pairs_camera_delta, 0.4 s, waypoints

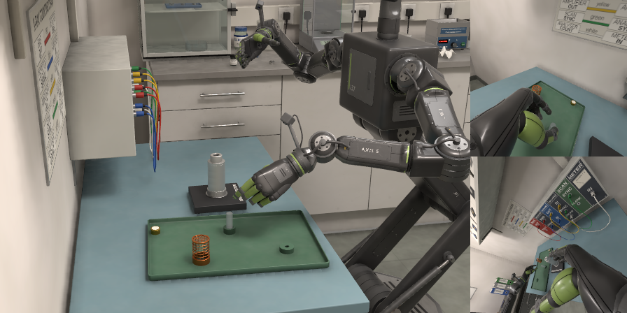R 75 -336 1929, 30 40 -87, -92 36 -16, 96, tips 15 -12 123, 21 106 124, 4 106 125, -13 107 122, -28 104 102. L 16 88 1473, -66 47 58, 51 -28 81, 15, tips 15 -25 124, 16 -67 125, 6 -43 74, -10 -40 66, -22 -39 59. Base. Camera 1519, 0 -93 -36

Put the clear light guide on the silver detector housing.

R: position x=+0 y=+0 z=+0 | L: position x=-1 y=+25 z=-7 rotation rx=+4.1 ry=-3.2 rz=+3.6 grip=+4 thumb thumb_x=-1 thumb_y=+2 thumb_z=+1 index index_x=-1 index_y=-4 index_z=+1 middle middle_x=+0 middle_y=-1 middle_z=+1 ring ring_x=+0 ring_y=+0 ring_z=+0 little little_x=+0 little_y=+0 little_z=+0 | base forward=+0 left=+0 turn_left=+0.0
